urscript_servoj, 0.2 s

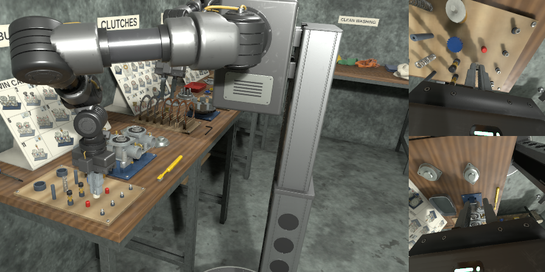R joints 98 49 -106 136 -59 -2 85, 380 -204 1049, 0 34 -94, -100 0 0, 28. L joints 88 34 -125 113 -57 -15 67, 429 256 893, 0 0 -100, -99 14 0, 7. Torso joints 849. Base. Camera -20 986 1428, 18 -90 -40, -97 -23 6
servoj([1.7105, 0.8590, -1.8530, 2.3820, -1.0368, -0.0408, 1.4870]) # right
rq_move(191) # right
servoj([1.5409, 0.5915, -2.1762, 1.9686, -0.9919, -0.2550, 1.1677]) # left
rq_move(238) # left
set_torso([0.849])
set_base([0.000, 0.000, 0.0000])

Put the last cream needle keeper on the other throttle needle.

servoj([1.7096, 0.8633, -1.8534, 2.3811, -1.0359, -0.0400, 1.4818]) # right
servoj([1.6074, 0.5308, -2.1281, 2.0324, -1.0670, -0.2042, 1.2984]) # left
rq_move(255) # left
set_base([0.000, 0.000, -0.0001])
